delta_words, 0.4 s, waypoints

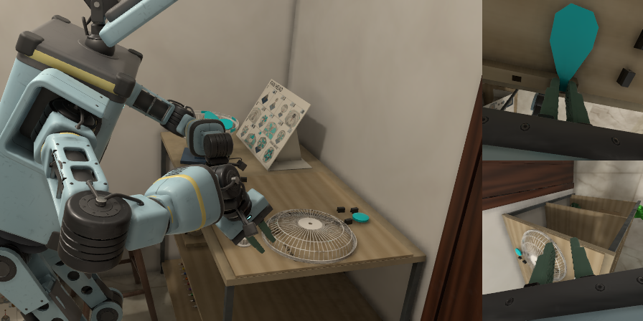R 92 581 964, 53 80 29, -68 60 -42, 23. L -32 711 1358, 0 100 0, 28 0 -96, 11. Base. Camera 754, 3 37 93, 100 -7 0

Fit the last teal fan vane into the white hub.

R right 0 L up 11 tipaway 0 close 11 B500500500
